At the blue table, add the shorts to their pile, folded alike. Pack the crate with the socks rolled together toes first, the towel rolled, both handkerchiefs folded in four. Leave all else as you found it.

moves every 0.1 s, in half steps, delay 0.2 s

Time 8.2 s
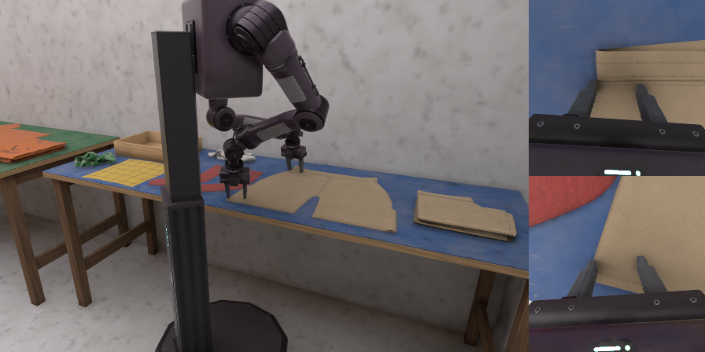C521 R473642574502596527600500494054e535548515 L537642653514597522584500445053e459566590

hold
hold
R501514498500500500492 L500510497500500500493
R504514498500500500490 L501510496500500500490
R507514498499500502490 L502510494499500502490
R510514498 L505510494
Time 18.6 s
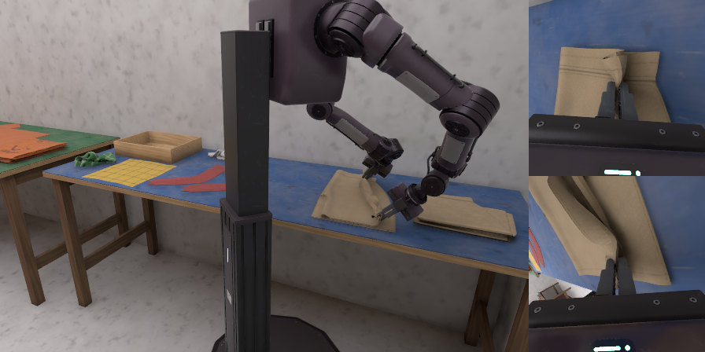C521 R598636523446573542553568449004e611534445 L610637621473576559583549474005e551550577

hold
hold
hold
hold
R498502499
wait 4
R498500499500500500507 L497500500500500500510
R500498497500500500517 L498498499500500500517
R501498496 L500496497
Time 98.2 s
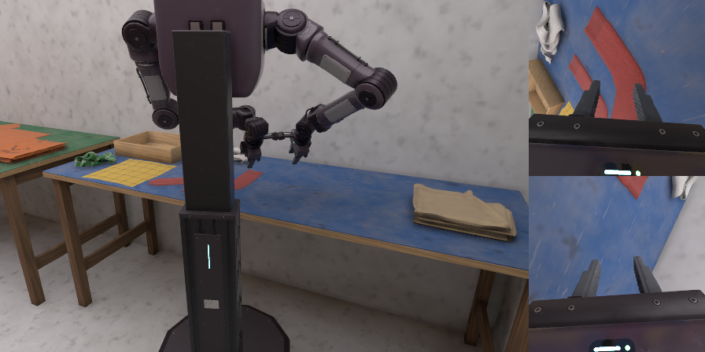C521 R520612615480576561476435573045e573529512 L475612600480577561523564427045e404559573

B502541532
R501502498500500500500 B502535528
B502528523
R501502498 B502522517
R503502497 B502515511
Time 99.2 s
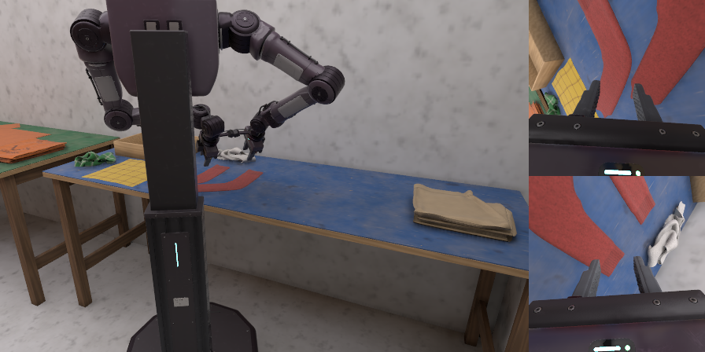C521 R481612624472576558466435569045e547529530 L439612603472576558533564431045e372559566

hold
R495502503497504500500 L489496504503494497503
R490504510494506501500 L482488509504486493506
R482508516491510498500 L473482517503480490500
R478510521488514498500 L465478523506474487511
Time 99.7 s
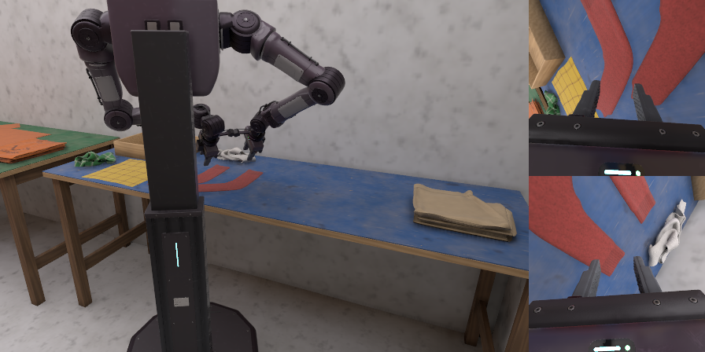C521 R481612625473578557468437571045e546531530 L437610604471576557538564434045e370560565

R477508522487514500500 L462476523507472485500
R477508522487514500500 L462476523507470485504
R478508523487514500500 L464476522506470487500
R477510522487514500500 L464474522504472485504
R477508522488514498500 L462474523507472485500
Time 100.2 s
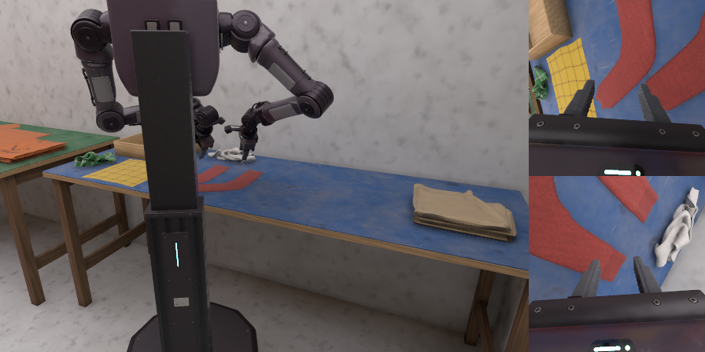C521 R475615631480584551478446581045e538543536 L427604611466578553562561451060e364560562

R477508522488514498500 L462476523507470485505
R477510522487514500500 L462476523506470487500
R478508523487514500500 L465474523506472487504
R478508523487514500500 L464474522507472485500
R477510522487514500500 L464476522507472485505
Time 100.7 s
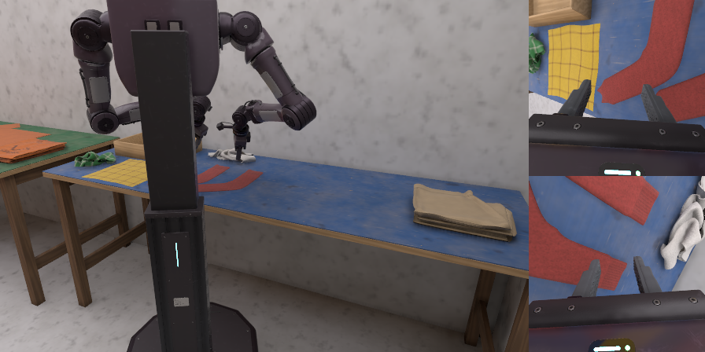C521 R469617638487590542489456589045e525554544 L417596618463580547581552474073e359561559

R477508522489514501500 L462476523506472487500
R478508523490516500500 L462476523506470487504e500504487
R479508522488516498500 L465476523507470485500e503504487
R478508521487514500500 L465474523507472485504
R478508523487514500500 L465474523506472487500
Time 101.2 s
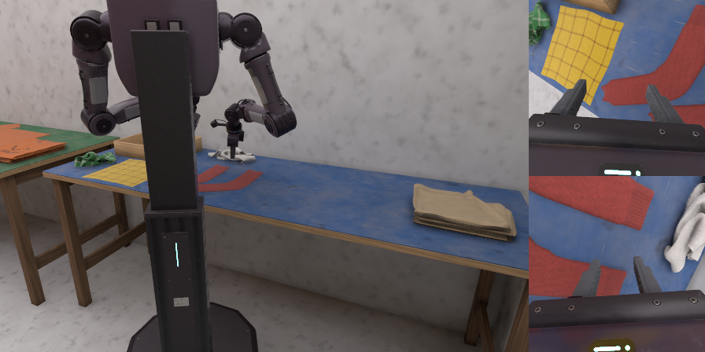C521 R463619645493594533502467594045e510562552 L407589625463583541591541501082e357562555

R478510523487514500500 L464476522506472487505
R478510523487514500500 L465476523507472485500
R478508521488514498500 L465474523507472485504
R478508521488514498500 L465474523506470487500
R478508523487514500500 L464476522506470487504
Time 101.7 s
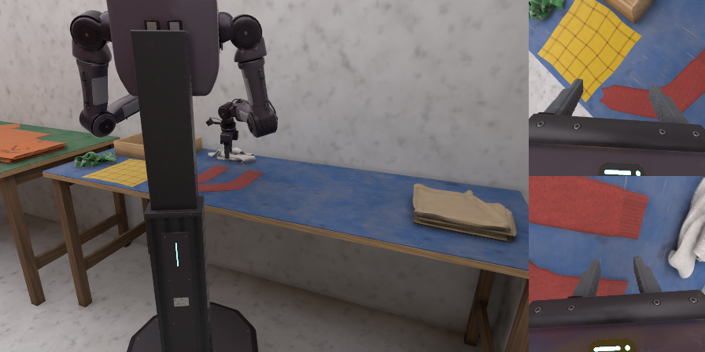C521 R456621652497598522515479597045e496564562 L398582632464586536592527528095e358562553

R478508523487514500500 L464476522506472487500
R478508523490514500500 L465474523506472487505
R479510522490514500500 L465474523507472485500
R479508522487516500500 L464474522507472485504
R478508523487516500500 L464474522506470487500
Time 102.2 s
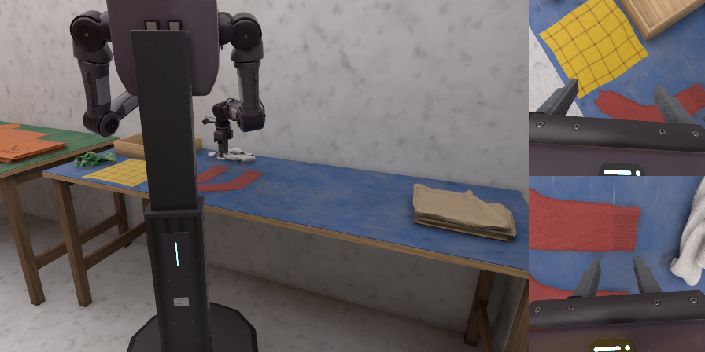C521 R450624659499599510528490595045e486561573 L388574639467589531583512554104e361562555

R478508523490514500500 L467476522506472487500
R483508517493510499500 L473482520506478489500
R488504511493506499500 L481486513505484494500
R495502503497504500500 L489492504503492497500
R498500499500502500500
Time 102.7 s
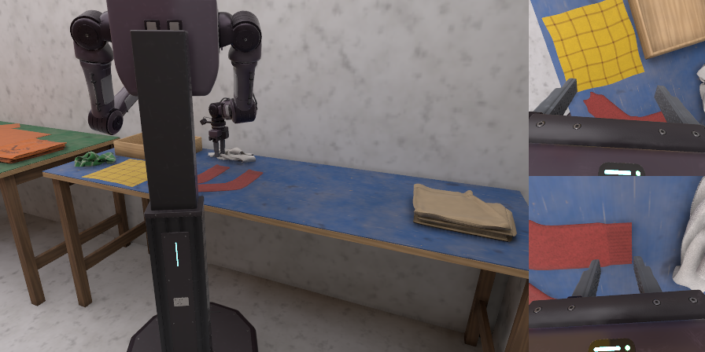C521 R445626664500600500539500592045e479556584 L380569645470591528569500572108e363562558

R501500498
hold
hold
hold
L501500498
L503500500
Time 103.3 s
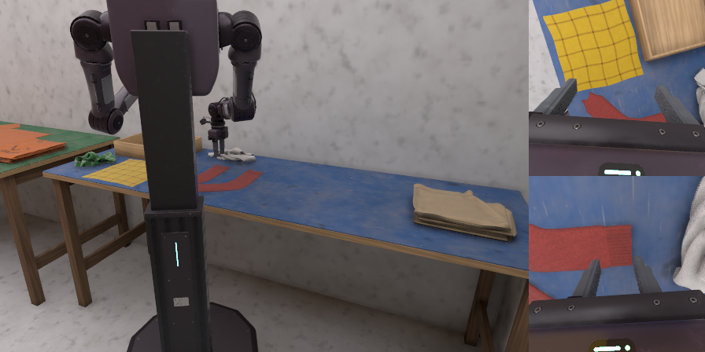C521 R445626665500600500540500592045e479556585 L379568645471591528569500573108e363562558

hold
hold
hold
R500502497 L500522484497504497497
R501504496 L500546472494510498500
R501506496 L499570460491516495500
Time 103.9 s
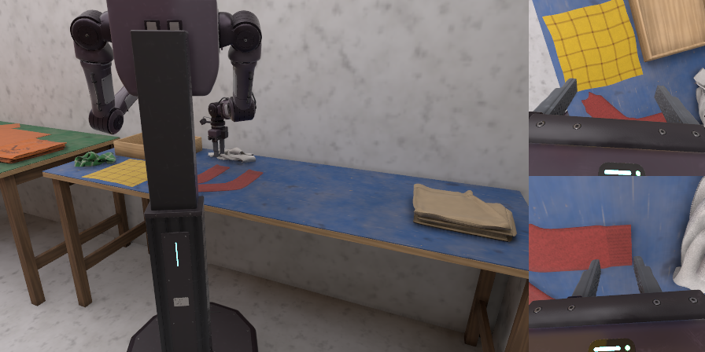C521 R445626665500600500540500592045e479556585 L379570644472592527570500572108e363562557

R500506497 L500586453488522493500
R501508498 L499592450488524493481e512514429
R503508497 L501588452487524494470
R501508496 L503584456485524493500
R500510497 L503582458486522491489
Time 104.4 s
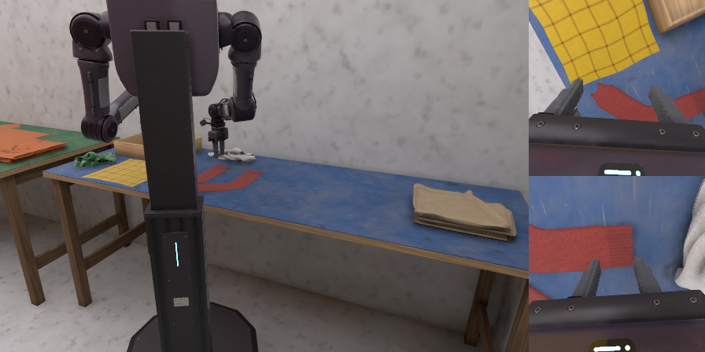C521 R445627664501600500540500592045e479556584 L379592632482596522583503556077e364566539

R501512498 L503580461488522493500
R501510498 L504576464487524494490
R500510497 L505572468487524494500
R500510497 L506570474488522493495
R500512497 L508568475489520494500
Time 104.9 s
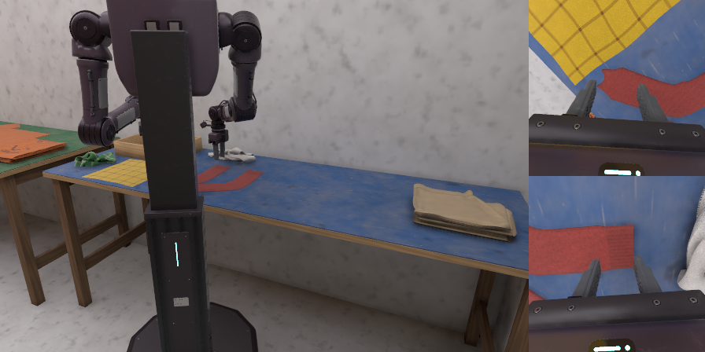C521 R445630664501600500540500592045e479556585 L380613623492599512593503536056e367566530

R500514500 L506562477489518494496
R500514500 L505560478491518495500
R501514498 L507556482491516495500
R500512497 L506542487493512496500
R500508497 L506528492495510496500
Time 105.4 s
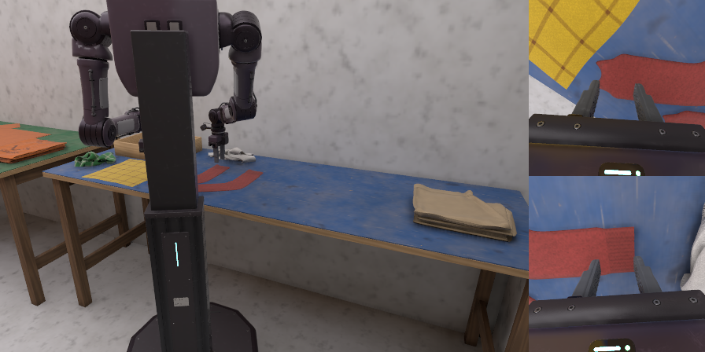C521 R445633664500600500540500592045e480555586 L382631617499600502598501518047e368566529

L504516495
R501502498 L501506496500500500497
hold
L500500497500500500500
hold
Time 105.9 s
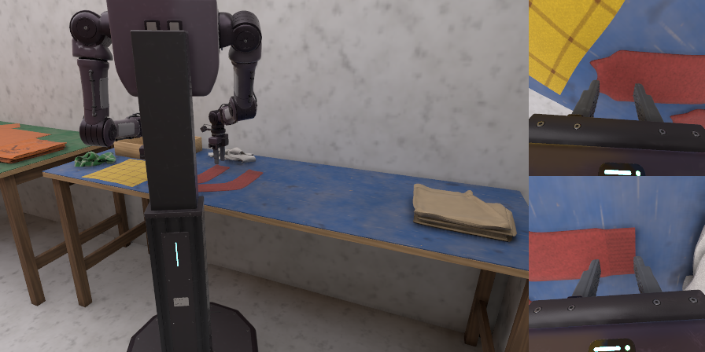C521 R445634664501600500540500592045e480555586 L383634616500600500599500514047e368566530

hold
hold
R500506497 L501508498
R500512497 L501514498
R500520497 L500520500
R500524497 L502524501
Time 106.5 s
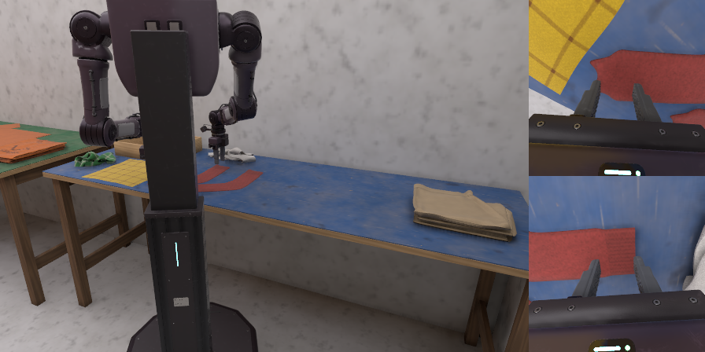C521 R445635664500600500540500592045e480555586 L383635616500600500599500514044e367566531

R500526497 L503526500
R500526497 L501524498
R500520497 L501520498
R500514497 L503516497
R500508497502500501497
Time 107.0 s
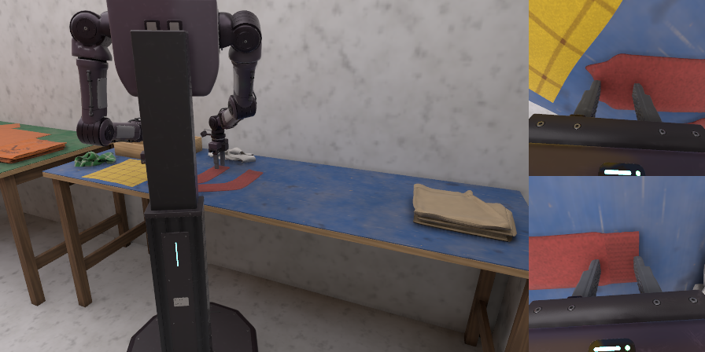C521 R445642664501600500540500592045e479554589 L383641616500600500599500514044e364566532

R500504497499500502496
R501504498499500502509
hold
hold
R501506496
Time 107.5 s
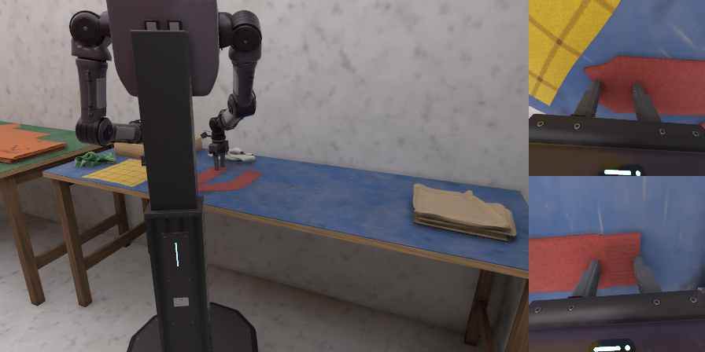C521 R445642664500600500540500592043e479554589 L383642616500600500599500514044e364566533

hold
hold
hold
R499504494500498500490 L503504500500500500491
R498504490500498500490 L506504499500500500490
R499504489498500499490 L508504499500500500490
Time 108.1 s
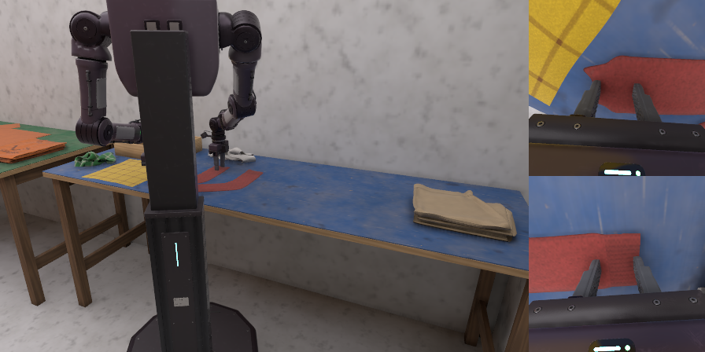C521 R445642664500600500539500592044e479554589 L383643616500600500599500514044e364566533

R499504489 L508504499
R496504489500500500490 L508504499
R496504489500500500490 L508502499499500502490
R499504489500500500490 L508502499500500500490
R499504489499500502490 L508504499500500500490
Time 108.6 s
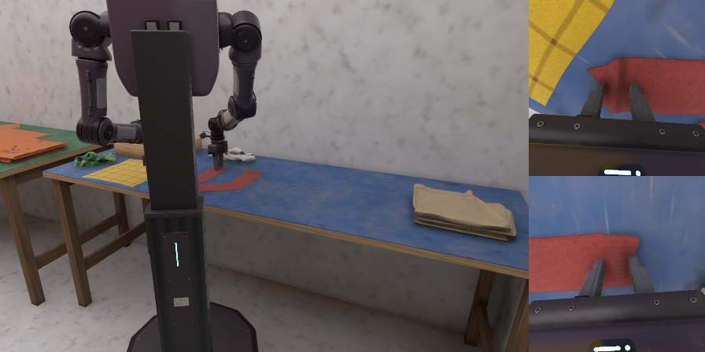C521 R444642662500600501539499592034e479555587 L386642616500600500599500514024e364566533

R499504489 L508502499500500500490
R498504490 L507502498500500500493
R498504493498500499490 L506502499500500500493
R499504494500500500490
R501504496500500500492
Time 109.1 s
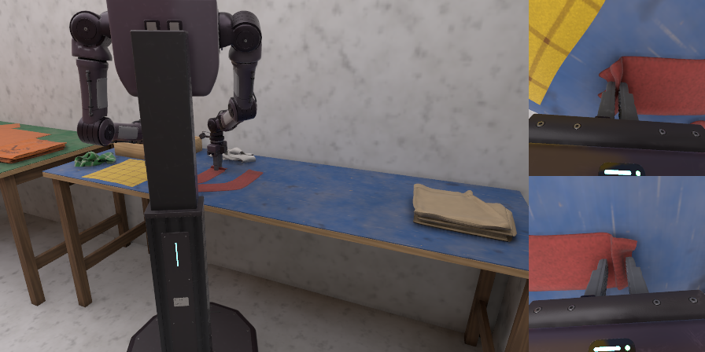C521 R443642660500600500539500592015e479556585 L387642616500600500599500514005e365566534

R503504497500500500493
R501504498500500500495
hold
hold
hold
R501504496
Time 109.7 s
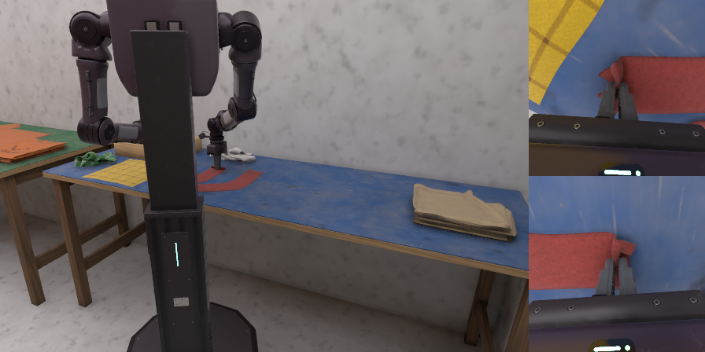C521 R443642660500600500539500592005e479556585 L387642616500600500599500514005e365566534

hold
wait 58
R501488493 L499486494
R502470488 L500470490
R507452482 L507452482
R511442478 L511440478
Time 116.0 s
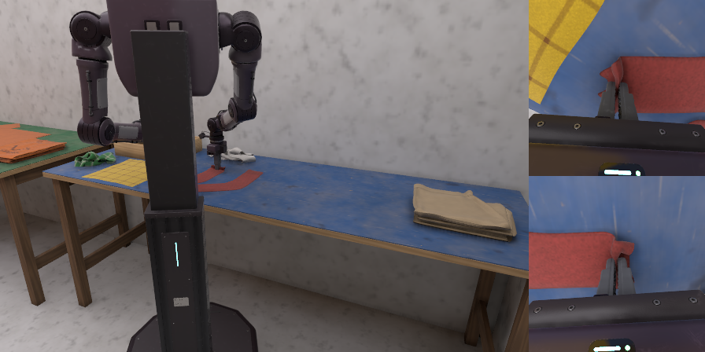C521 R443640659500600500539500592003e480557583 L387640616500600500599500514005e366566532

R518440476 L516438477
R523442475 L522444474
R527450473 L524452473
R529454472 L530456473
R535458470 L540458471
